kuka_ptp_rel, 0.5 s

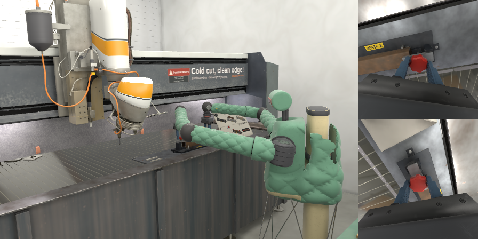R joints 121 75 -108 108 -79 99 -18, 668 -524 105, 0 0 -100, -78 63 0, 43. L joints 100 -1 -85 69 97 -98 16, 816 -258 104, 0 0 -100, 81 59 0, 43. Torso joints 460. Base. Camera 90 1971 613, 31 -94 -15, -95 -31 -3

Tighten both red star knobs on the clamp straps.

R: PTP_REL {A1 1.56, A2 -0.38, A3 -1.71, A4 -0.21, A5 0.35, A6 -0.21, A7 59.89}
R: GRIP(33.0)
L: PTP_REL {A1 -1.09, A2 -0.06, A3 1.93, A4 -0.01, A5 -1.51, A6 -1.13, A7 -59.66}
L: GRIP(33.1)
SET_torso({t1 -2.6})
